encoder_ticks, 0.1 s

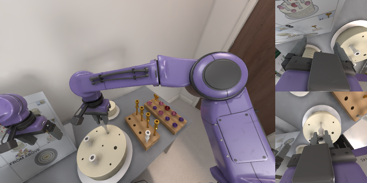R joints 138 -1 65 86 -12 -90 111, 408 89 216, 0 0 -100, -27 -96 0, 24. L joints 158 78 36 122 -34 -116 78, 399 339 172, 0 0 -100, 0 -100 0, 94. Torso joints 585. Base. Camera 134 -18 592, 76 -17 -63, -21 -98 0
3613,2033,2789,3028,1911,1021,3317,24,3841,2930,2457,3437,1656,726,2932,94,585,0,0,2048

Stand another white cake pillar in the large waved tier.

3579,2029,2777,3054,1857,1076,3314,0,3838,2928,2458,3434,1654,728,2929,94,585,0,0,2048
